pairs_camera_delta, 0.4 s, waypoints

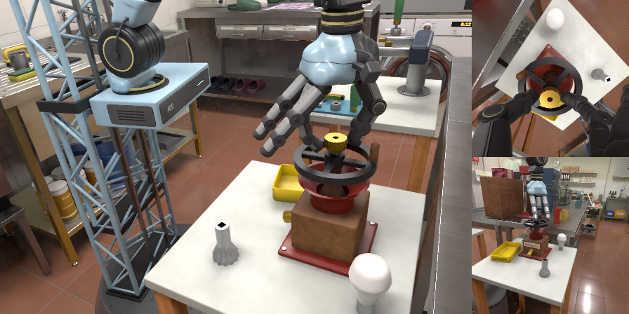R 170 -34 605, 9 86 50, -99 15 -8, 44, tips 0 -35 176, 30 125 157, 0 32 178, -30 125 157. Camera 1357, -8 -86 -50

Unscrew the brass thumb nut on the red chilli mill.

position x=+0 y=+0 z=+0 rotation rx=+4.0 ry=+37.3 rz=+21.8 grip=+1 thumb thumb_x=+0 thumb_y=+0 thumb_z=+0 index index_x=+0 index_y=+0 index_z=+0 middle middle_x=+0 middle_y=+0 middle_z=+0 ring ring_x=+0 ring_y=+0 ring_z=+0
